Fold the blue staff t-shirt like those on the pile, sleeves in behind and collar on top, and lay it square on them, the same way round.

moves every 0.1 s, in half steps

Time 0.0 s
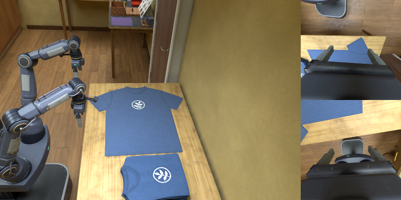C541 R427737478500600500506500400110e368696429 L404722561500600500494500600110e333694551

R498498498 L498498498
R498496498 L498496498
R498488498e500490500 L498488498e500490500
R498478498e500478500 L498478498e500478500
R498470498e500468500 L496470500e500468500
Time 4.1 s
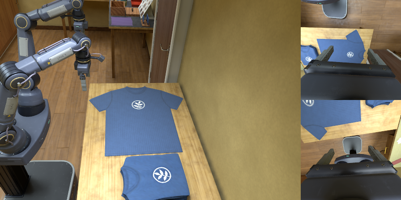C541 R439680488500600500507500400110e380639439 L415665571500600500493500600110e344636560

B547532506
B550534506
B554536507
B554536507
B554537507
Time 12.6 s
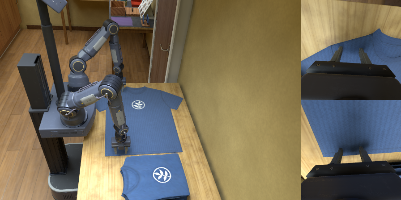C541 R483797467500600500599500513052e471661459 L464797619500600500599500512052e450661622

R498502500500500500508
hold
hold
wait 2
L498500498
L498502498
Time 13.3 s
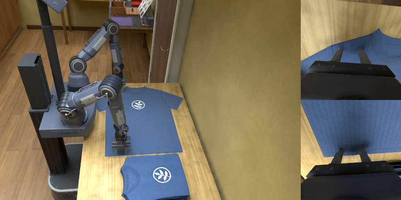C541 R483797467500600500599500513050e471661459 L464797618500600500599500512050e450661622

R498502500
L498502500
R498502500
R498504500 L498504500
R500504500502500500496 L500504500500500500496
R502502500 L502502500
R502502500500500500492 L502502500500500500492
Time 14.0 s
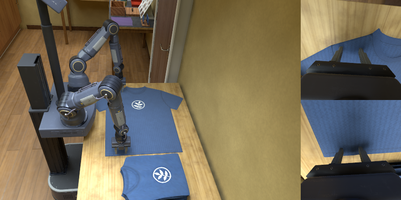C541 R483797467500600501599500513046e471662458 L464797618500600500599500512049e450662622

R502502500 L504504500
R502502500500500500495 L504504500500500500495
R504504500 L504502500
R504502500500500498496 L504502500500500500496
R504502500
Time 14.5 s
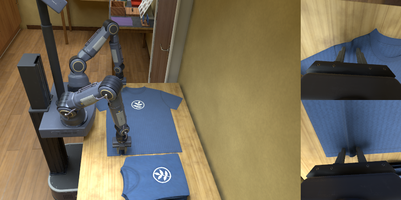C541 R484797467500600500599500513034e471662458 L465797619500600500599500512033e450662622

R502504500500500500496 L504504500500500498496
R504502500 L506504503
R504502500500502500495 L506502503500500500495
R506504501
R504502500500500500496 L504504500500500500496
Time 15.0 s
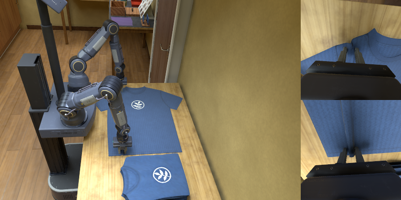C541 R486797467500600500599500513025e471662458 L466797619500600500599500512025e450662623

R504502500 L504504500
R502502500500500498496 L504502500500500500496
R504502500 L506502501
R504504500500500500495 L504504500500500498495
L504504500
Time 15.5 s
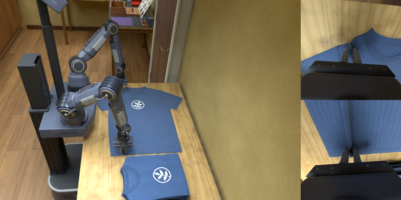C541 R487797467500600500599500513013e472662458 L467797619500600500599500512013e450662623

R502502500500500500496 L504502500500500500497
R504502500 L506504503
R504502500500500500497 L504504502500500500497
R506504501 L504502500
L504502500
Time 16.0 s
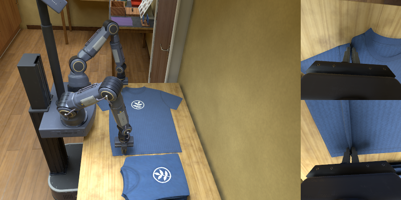C541 R488797467500600500599500513005e472663458 L468797619500600500599500512005e450663624

R504502500 L506504501
R504502500
hold
hold
R500504500
hold
R500502500
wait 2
R502500500 L502500502
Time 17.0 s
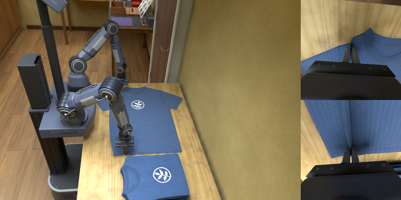C541 R488797467500600500599500513005e472663457 L469797619499600500599501512005e450663624

R504496500 L504496502
R506488501 L508488503
R506480499 L508480503
R510474499 L510474503
R514468500 L514470503
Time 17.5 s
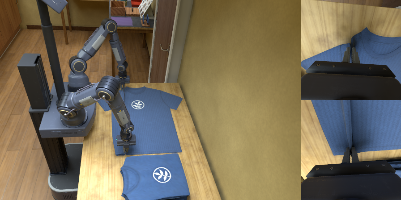C541 R491793467500600500599500513005e469660455 L472792620500600500599500512005e446661625

R518464500 L520464504
R522462502 L522462504
R528458503 L528458505
R534454504 L533454508
R538452504 L537452508
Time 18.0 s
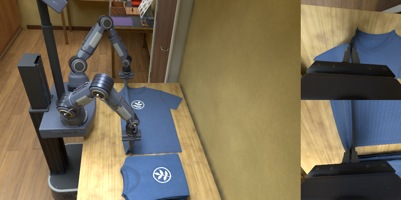C541 R499781468500600500599500513005e462656452 L480781621500600500599500512005e440656626

R542452504 L541452508
R548450505 L546450507
R550448505500500498500 L550448507
R550446505 L551446508
R552446506 L551446510
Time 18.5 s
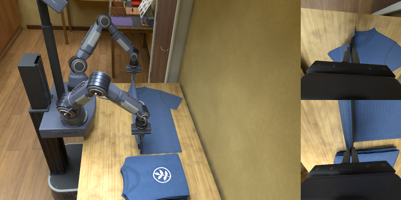C541 R513767469500600500599500513005e459653452 L493767623500600500599500512005e437654625

R550448505 L550448507500500498500
R551446508 L550446507
R550446507 L550446507
R548448505 L550448507
R548448505 L548448507
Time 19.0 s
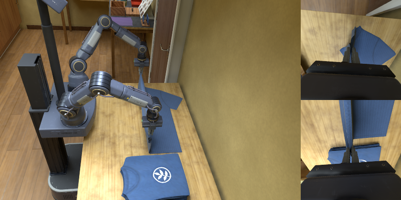C541 R527752471500600500599500513005e461654454 L508752625500600500599500512005e439654624

R544452507 L544452507
R540456504 L540456506
R540458504 L538458506
R536460506 L536460506
R532464505 L534464506
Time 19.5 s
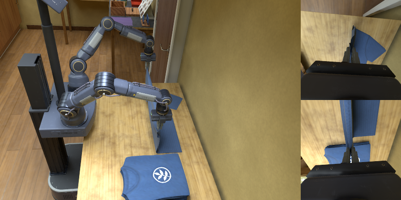C541 R538741473500600500599500513005e465656457 L519741626500600500599500512005e444656622

R528468503 L530468505
R524474503 L524474503
R520478502 L518478502
R514482500 L514482503
R508488501 L508488503
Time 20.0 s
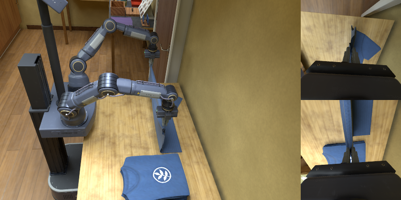C541 R545735473500600500599500513005e468658459 L525735627500600500599500512005e448659620

R504494500 L504492500
hold
R498498498
L498498502
L498498502500498500500
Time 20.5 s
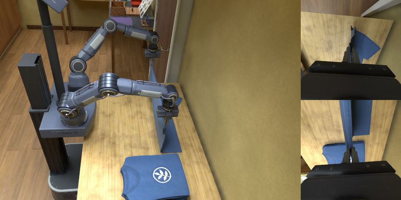C541 R545734473500600500599500513005e469659460 L526734627500600500599500512005e449659620

R498498500
hold
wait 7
R494500499 L494500499
R490502499500500498500 L492502499502500498500
R488504497 L488504499
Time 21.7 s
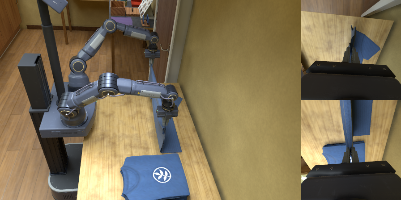C541 R544735473501600500599499513005e468658459 L525735627501600500599499513005e448658620

R486508497500500498500 L484508498500500498500
R484512496500502498500 L482512498
R480512496500502496500 L480512498500500496500
R476514495500500496500 L478514498
R472516495500500496500 L474516497500500496500
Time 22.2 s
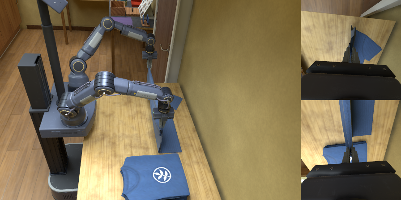C541 R540738473504600501599496512005e464655457 L520738627503600501599497513005e444656621

R472518495500500496500 L472518497501500494500
R470522497501500494500 L468522497501500494500
R468524497501500494500 L468522497501500494500
R466526494501500494500 L466526494501500494500
R466528494501500494500 L466528494503500494500
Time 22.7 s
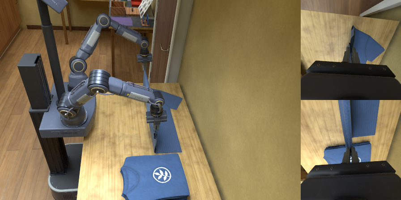C541 R532745472509600501599491512005e458651455 L513745626509600501599491513005e437652623

R464530494501500494500 L462530496503500494500
R462530494501500494500 L462530496501500494500
R460532494501500494500 L462532496501500494500
R460536494501500492500 L460536494501500492500
R460536494501500492500 L460538496501500492500
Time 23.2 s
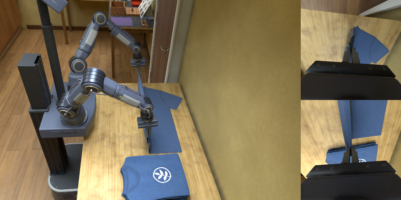C541 R522755470515599502598485512005e453649453 L503755624515599502598485513005e431649623

R460536494503500492500 L460536496501500492500
R460538494501500492500 L460538494501500492500
R458538494501500492500 L458538494501500492500
R460538496501500492500 L458538496503500492500
R458540494501500494500 L458540496503500492500
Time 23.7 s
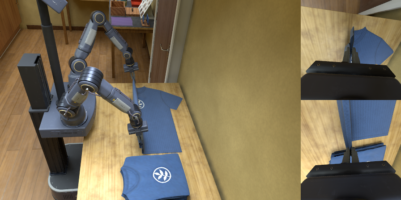C541 R511766469522597503597477512005e451648452 L492766623522597503597477513005e429648623

R458538494501500494500 L460538494501502494500
R458538494501500492500 L458540496501500494500
R460538494501500492500 L460538496501500492500
R460538494501500492500 L460538494501500492500
R462538496501500494500 L462538494501500492500
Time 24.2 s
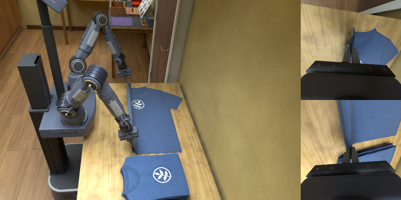C541 R501777468529596504595471512005e455648458 L481777622529596504595471512005e434648619

R464534496501500494500 L464534496501500494500
R464534494501500494500 L464532496503500494500
R466530494501500494500 L466530496503500494500
R469528493499500494500 L470528497503500494500
R468526495499500494500 L470526499503500494500
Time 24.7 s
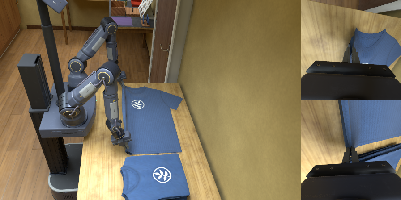C541 R492786467534594505593465512005e468653475 L472786621535594504593465512005e450654607

R472524495499500494500 L470524497503500494500
R472522495501500494500 L472522497501500494500
R474518495 L474518497500500496500
R476516495500500496500 L474516497500500496500
R478514496 L478514498
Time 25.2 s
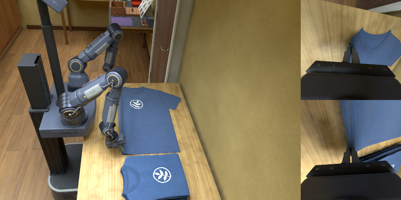C541 R485792466539592505591461512005e477663479 L465792620539592505591461511005e460663606

R480512496500502498500 L482512498500498498500
R486508499 L484508498
R488506499500500498500 L486506499500500498500
R490504499 L492504499
R494502499 L494502499
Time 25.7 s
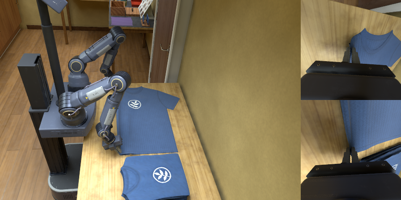C541 R481794466540591505591460511005e480668479 L462794620541591505591459512005e463667607

R496500500
hold
L498500500
hold
R498500498500500498508 L498498500500500500506
hold
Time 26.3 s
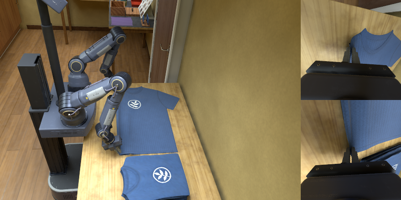C541 R481794465541591505590459511006e481668479 L462795619540591505591459512005e463668607

R494498499500500500516 L496498500500500500514
R492496499 L492498499
R492496499500500500506 L492496499500500498508
R492496499 L492496499
R492496499 L492496499
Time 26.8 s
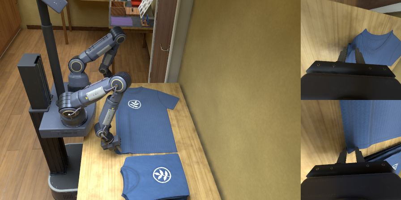C541 R479794465540591505591459511027e481668478 L460794619541591505590459511026e463668608

R492496499 L492496499
R492498499 L492496499
R494496499 L492496499
R494492499500500500504 L494492497500500500505
R490484497 L490486497
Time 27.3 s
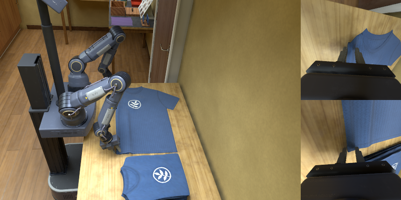C541 R478792465540591505591459511028e480667478 L459793619541591505590459512026e462667608

R486478497500500500509 L486478499500500500509
R484474498 L484474498
R482472498500500500503 L482472496500500500504
R484472498 L482472496
R484476496 L484474498
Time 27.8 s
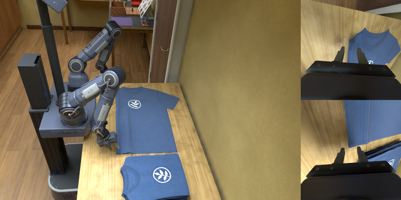C541 R474785465540591505591459511039e473659476 L454786618541591505590459512039e455659609

R486482497 L488482499
R490488499 L492488499
R496492500
L496498500
hold
L498498500
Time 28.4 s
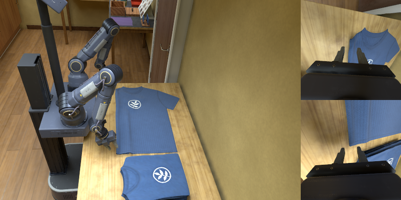C541 R473783464540591505591459511039e470655474 L453784618541591505590459512039e452656609

hold
R502498500 L502498500
R508498503500500500503 L508496501500500502503
R518494504500500502500 L518494502500500504500
R528492505500500504500 L528492501500500504500
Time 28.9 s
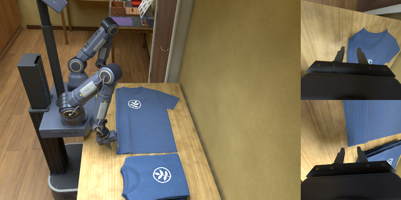C541 R475783465540592505591460511042e468654475 L455783619539592505591460512039e450653607

R537490508499500506500 L538490502499500506500
R545490509499500508500 L548488505499500508500
R553490510499500510500 L554488506499500510500
R563490513499498512500 L562488505499500510500
R563492513499500512503 L564490505499500510500
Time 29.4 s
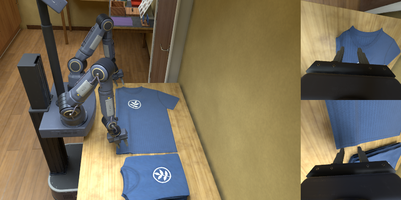C541 R489780467531595505594468512042e460648472 L469780620532595504594468512042e442647607

R563492509497500510500 L565492509499500510500
R567494509497500510500 L567494511499500510503
R577494510497500512500e512534427 L575496512499500512500e490534571
R583498513499500512500 L584498509497500514504e517542548
R585502517500498514500 L588502505497502514500e535546534
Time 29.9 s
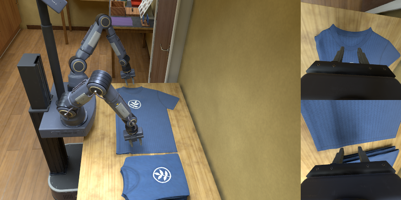C541 R509779470521598502597479512045e461654453 L490779622521598503597479513042e438654625

R585506517499500514503 L586506507499502514506
R579508515499500512500 L580508509499500514500
R573508512499500512500 L573508510497500512500
R567510509499500510500 L567510509499500510500
R561516511499500510500 L561516509499500510500
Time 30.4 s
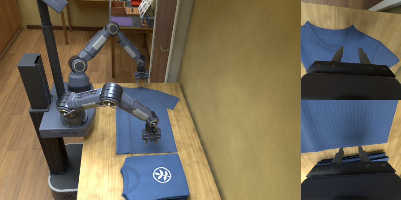C541 R532782473508600501599492512048e474668453 L512782625508600501599492512048e451668629

R551522508499500508500 L551522508499500508500
R544524507499500508503 L544524507499500506503
R534522506497498506500 L534522504499500506500
R526518505498498504500 L526518503
R516512502500500502500 L516512502500500502500
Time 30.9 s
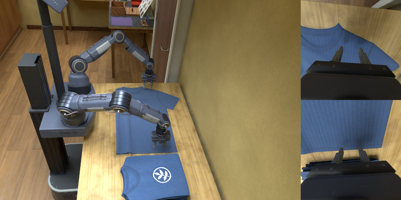C541 R543788475500600500599500513048e483681457 L524788626501600500599499512051e461681627

R508506501 L508506501
hold
hold
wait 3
R498500500 L498500500
R498504500 L498504502
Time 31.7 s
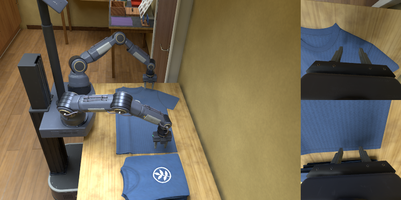C541 R544789475500600500599500513051e484683457 L525789626500600500599500512051e462683627

R498510500 L498508502
R498510500 L498510502
R498510500 L498510500
R498510500 L498510500
R500510500 L498510500
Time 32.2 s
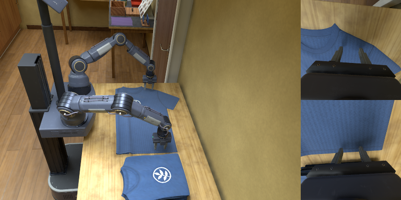C541 R544792475500600500599500513051e485685457 L525792626500600500599500512051e463685627

R500510500 L498510502
R498510500 L498510502
R498510500 L498510500
R498508500 L498508500500498502500
R500508500 L498510502
